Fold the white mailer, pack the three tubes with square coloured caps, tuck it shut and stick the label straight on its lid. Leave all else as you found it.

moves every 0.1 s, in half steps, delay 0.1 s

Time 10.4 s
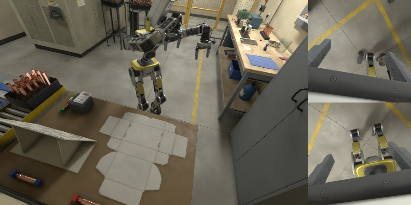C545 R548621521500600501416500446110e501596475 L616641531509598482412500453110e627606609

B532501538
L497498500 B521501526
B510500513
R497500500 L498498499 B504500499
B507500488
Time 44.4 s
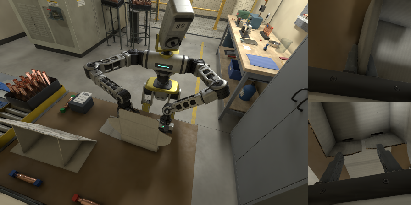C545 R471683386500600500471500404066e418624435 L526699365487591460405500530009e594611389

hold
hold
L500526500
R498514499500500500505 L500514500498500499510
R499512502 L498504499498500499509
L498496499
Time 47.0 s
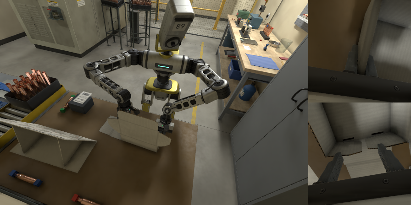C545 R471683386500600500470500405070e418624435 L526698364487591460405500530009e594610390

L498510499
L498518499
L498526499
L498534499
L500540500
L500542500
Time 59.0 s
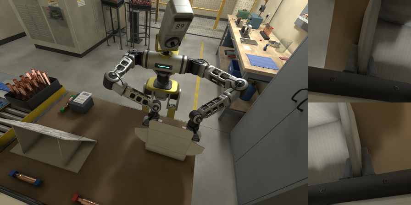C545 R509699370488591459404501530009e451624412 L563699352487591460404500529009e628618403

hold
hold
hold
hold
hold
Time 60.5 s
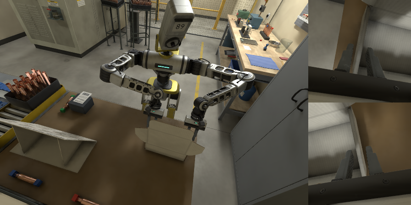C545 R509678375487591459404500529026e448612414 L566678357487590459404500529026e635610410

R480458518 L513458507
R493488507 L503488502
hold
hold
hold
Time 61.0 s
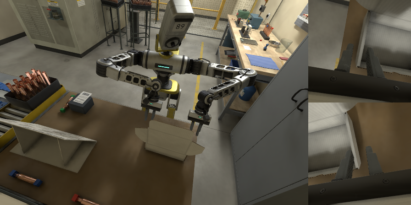C545 R506668379487591460404500530026e443606417 L568668359487591460404500529026e638606414

hold
hold
R502500501
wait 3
R453498528 L507494497502530494500
R409496555500500500529e409494555 L513488495504558491474
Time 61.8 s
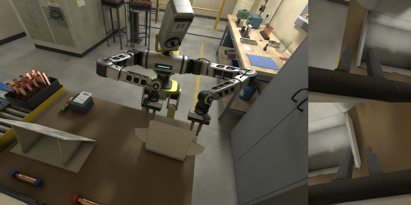C545 R505668379487591460404500529026e444606417 L568668359487591460405500532026e638606414

R388496563e394496576 L513482495505568489500
R390498561e397504589 L515484496505570489500
R388500560e401512604 L516486494505570489500
R388502560e408516618 L515484496505570489500
R386502559506498499500 L515484496505570489500
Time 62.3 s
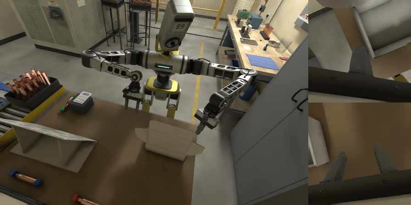C545 R475667396488590459404500529055e417607439 L573663357476594477443505582000e641607417

R386502556511496498500 L513486495505570489500
R384504555514496498500 L515486496505568489500
R384504555514496498500 L515484496505568489500
R385504553513496499500 L516486494505570489500e473488476
R385504553513494499500 L513486495505566489500
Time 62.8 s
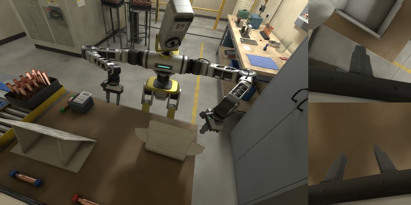C545 R444667411491594468403500525055e401617478 L577659356477597499505502600000e637607412

R385502553514494498500 L508492496502540494500
R385502553516496499500 L503498500
R387502552514496501500e519530563
R385502550513494499500e518530550
R382502551514494498500
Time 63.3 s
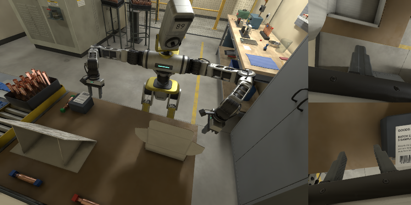C545 R414668425495598479402499520055e404627505 L579657356481598505529500596000e633605409

R384500552514496498500
R385498550513496499500
R385496550513494499500
R382494551514494501500
R382492551514496501500e491492479
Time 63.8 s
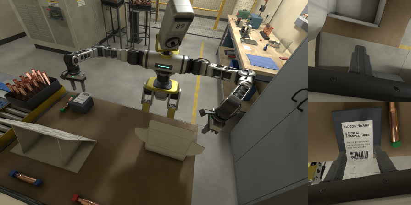C545 R382667440499600490401500515055e406629512 L578657356481598505529500596000e633605409

R385490550513496499500e488494469
R393486546513494499500
R433490528
R477496508
hold
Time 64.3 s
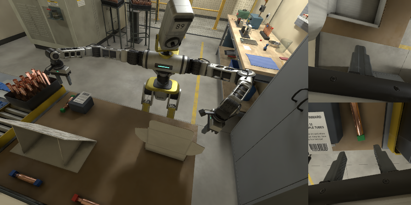C545 R358665451501600499401501511055e404627505 L578657356481598505529500596000e633605409

R500500497502500501500
R498500499
hold
hold
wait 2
R500498497
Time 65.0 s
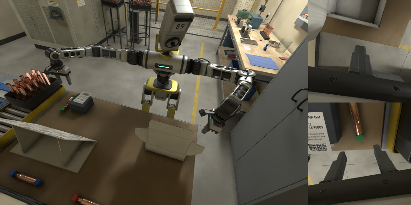C545 R358665451500600500401500511055e403626504 L578657356481598505529500596000e633605409

hold
hold
hold
R498538479492500501500e503492507 Le502490501
R494578457482502502500
R495594449476502502500 L499500502
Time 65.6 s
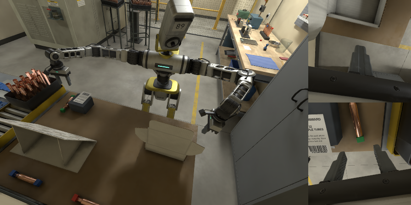C545 R358667448500600497401500511055e403626504 L578657356481598505529500596000e633605409

R495596452476502502500
R496596458476500502500
R495594467476500502500
R496574478
R499548487493502503500
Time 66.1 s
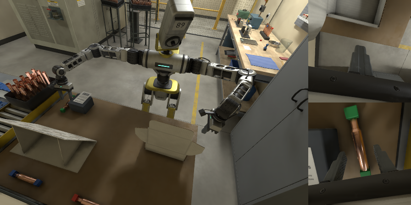C545 R356693437498597477401500512055e403625504 L578657356481598505529500596000e634604410

R499528492
R500516497
hold
R501502498
R500500500500500500460
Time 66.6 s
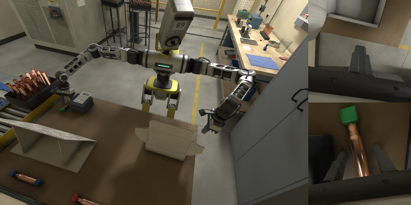C545 R356701435496597474401500513055e403625501 L578657356481598505529500596000e634604409

R500500500500498500460
R500500500500500500465
hold
hold
hold
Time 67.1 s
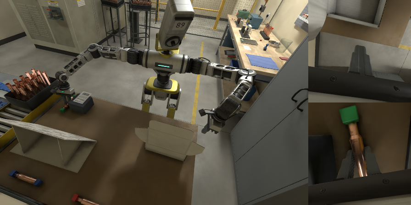C545 R356701435496597474401499512021e403625501 L578657356481598505529500596000e634604409

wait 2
R500486500
R500470500
R500444500
R504422498500498500500e506508516
R524412480499488502500e503508512
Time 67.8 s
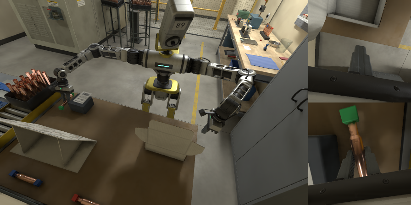C545 R356692435496597474401499512021e403625503 L578657356481598505529500596000e634604409

R548412461498480503500e500502503
R573428446498476503500e500502497
R589444438498476503500
R597458437496476505500
R602466438496476505500
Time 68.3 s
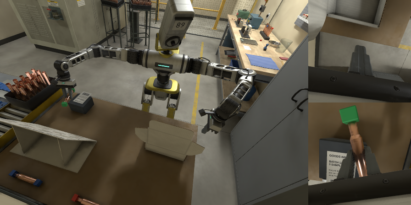C545 R374672422498596472400496493021e403626504 L578657356481598505529500596000e634604409

R605472440498474503500
R608476442498474503500
R608478445496476502500
R610482446496476502500
R613486448498476503500
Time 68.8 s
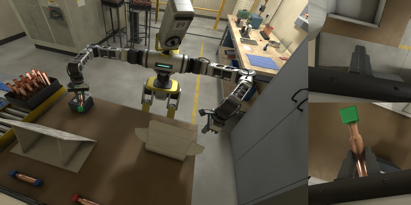C545 R402665406501595469405491471021e401622496 L578657356481598505529500596000e634604409

R614490451498476503500
R614490454495474504500
R615494457495474504500e504468429
R615498460498476503500
R617498461498476503500
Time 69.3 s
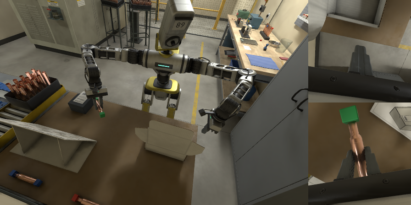C545 R434663393505594467415486450021e400616479 L578657356481598505529500596000e634604409

R617502464498476503500
R619502465496476505500
R619504465495476504500e539474405
R619506468495476504500e549474405
R618506469498476503500e559480404
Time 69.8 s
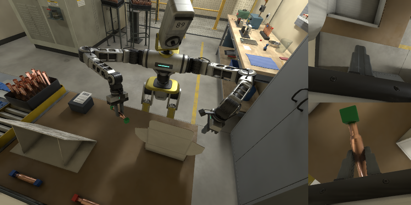C545 R467664383508594466429482432021e407608453 L578657356481598505529500596000e634604409

R618508469498474503500e567486407
R619510468496474505500e573492412
R618510466495476504500e581496418
R616510465496476502500e588500425
R617510461498476503500e593504432
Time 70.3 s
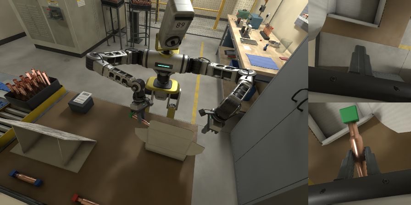C545 R499667375512593466447477418021e427605428 L578657356481598505529500596000e634604409

R615512457496476505500e600506439
R611516452495476504500
R601524442495476504500
R587538437496476505500
R550566455
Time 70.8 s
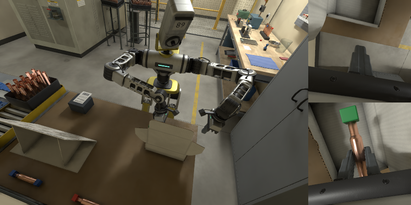C545 R529673362516593467468473409021e454609413 L578657356481598505529500596000e634604409

R512592477498496499500e524552490
R494596488e508546496
R491584491
R495560494
R497538498
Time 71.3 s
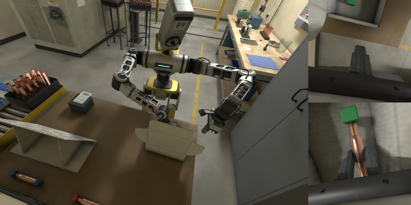C545 R533693356517593467472473408021e464622409 L578657356481598505529500596000e634604409

R496520499
R497510498499500502510
R498504499500500500509
hold
R500502500500500500500
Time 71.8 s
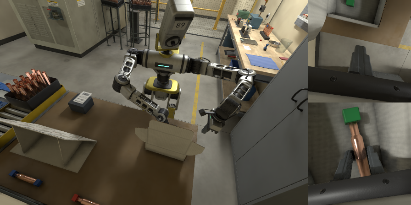C545 R533699356517593467472472408030e465625409 L578657356481598505529500596000e634604409

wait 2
R500462503
R501422506
R501392508e485436504
R499384512500502500500e485432507
R476394520500514500500e468436514
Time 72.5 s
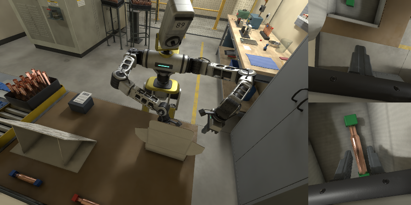C545 R533688357517593467472472408030e462617410 L578657356481598505529500596000e634604409

R449414533498524499525e450440521
R429430540498530499500
R417442547498532499500
R412452547498532499500
R411456549498532499500e428462549
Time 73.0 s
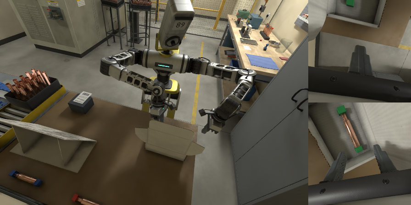C545 R519662366510592462453471417055e448602416 L578657356481598505529500596000e634604409

R409458548498532499500
R408460550498532499500
R408460550498532499500
R408460550500532500500
R408458550500532500500e441484571
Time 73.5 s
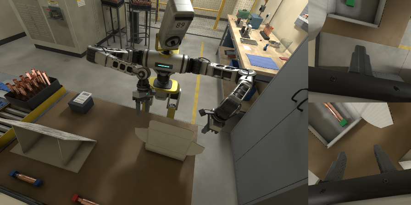C545 R494650380500591458430470435055e428594431 L578657356481598505529500596000e634604409

R414460544498530499500
R446476528500518500500
hold
R498502499502502501500
hold
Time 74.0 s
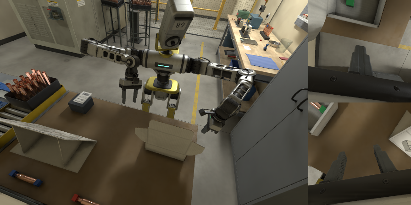C545 R478642389493590458419470450055e418593445 L578657356481598505529500596000e634604410

R500500500
B500500501
B500500506
B501500516
B503500528
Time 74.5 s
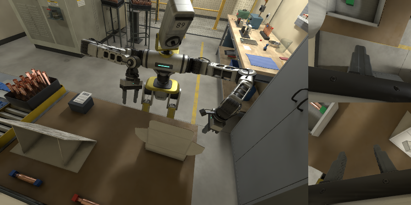C545 R479642388492591458419470449055e418592444 L580657356481598505528500596000e634604410

L503500500 B505500539
R501500498 B506500549
R503500500 L503500500 B506500558
L502500501 B507501565
B508501571
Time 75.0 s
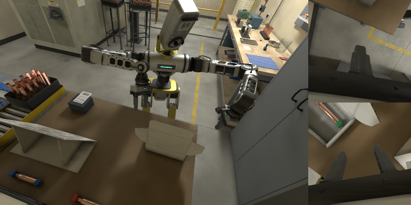C545 R497642377500591458430470436055e426592424 L602657364481598502510500599000e644604425

B509501575
L500500500 B509500578
R500500500 B508500578
B508501576
B508501573
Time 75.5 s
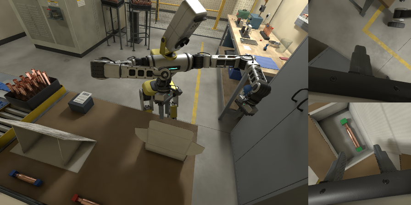C545 R526642367511591459449470420055e448592392 L631657382481598497484500599000e657604455

B508500568
B507500561
B506501553
B504501544
B503500534
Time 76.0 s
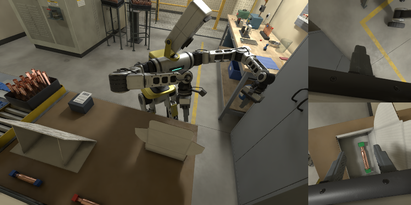C545 R557642366521591463471470409055e473592370 L654657408482598492459500591000e660604482

R497500500 L498500499 B502500523
B502500511
R498500499 L500500497
hold
hold
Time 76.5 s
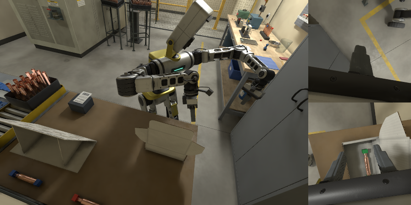C545 R563642367523591465477470408055e481592365 L658657414483598491454500589000e660604491

hold
hold
hold
R470464476
R442428451
R433416435
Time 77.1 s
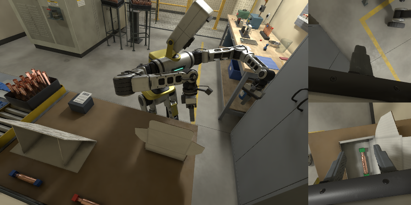C545 R559637363523591464477470408055e478593365 L658657414483598491454500589000e660604490

R442420426
R449432414
R447448405e470506511
R438474401e467514511
R427498406e460526511
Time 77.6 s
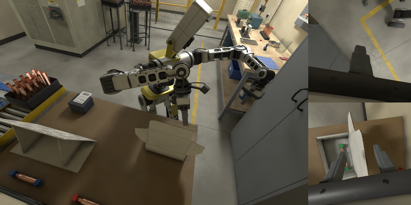C545 R543618341524591465477470407055e464595370 L658657414483598491454500589000e660604490

R415522419e451538514
R406540435
R399552452
R396556467499502502500
R392556479501504513500
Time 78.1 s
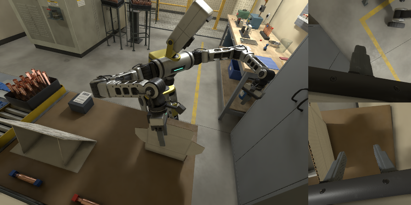C545 R518628322524591465477470407055e450606375 L658657414483598491454500589000e660604490

R392556486501508523500
R392554486502510528500
R390552485502510528500
R389552479502510528500
R392552472502510528500
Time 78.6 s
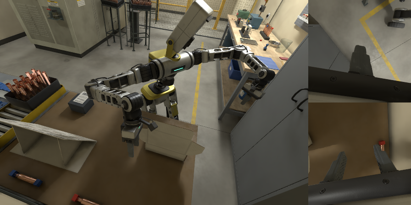C545 R488642318501594465477466409055e439616383 L658657414483598491454500589000e660604490

R396550463502510528500
R397552455502510528500
R400552448502510528500
R405552444502510528500
R408554439501510530500
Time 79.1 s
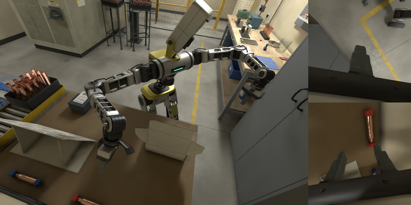C545 R459657306474591469478463410055e437619385 L658657414483598491454500589000e660604490

R416550439500508527500e525488471 Le499500502
R449530461498504516500
hold
R501498498
hold
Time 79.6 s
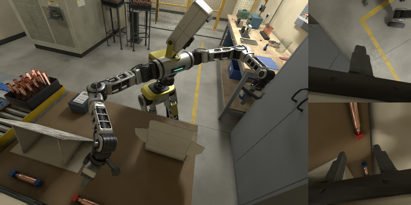C545 R445665297458586471480460411055e442618380 L658657414483598491454500589000e660604490

R501506496
R503538482498498489500
R503574468495496477479
R502590460493494473500
R500592458493492473500
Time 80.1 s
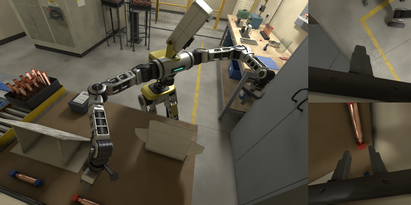C545 R445676292468589468477460411034e443619379 L658657414483598491454500589000e660604490

R499590460493492473500
R492586463491494474500
R491566471494496484500
R494544481
R499524487
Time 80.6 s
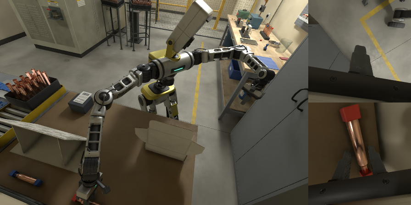C545 R444697283488592462474460412034e449624373 L658657413483598491454500589000e660604490

R499514492498500499500
hold
R500506497500500500465
hold
hold
